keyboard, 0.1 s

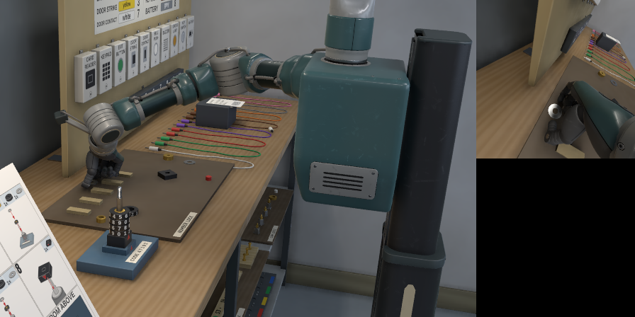R -320 600 1503, -26 96 2, 13 2 99, 27, tips 17 18 107, 16 76 107, 7 44 74, -10 40 66, -21 39 59. Base. Camera 605, 2 32 95, 100 -6 0

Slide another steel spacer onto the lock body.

> x8 index 0 -1 0
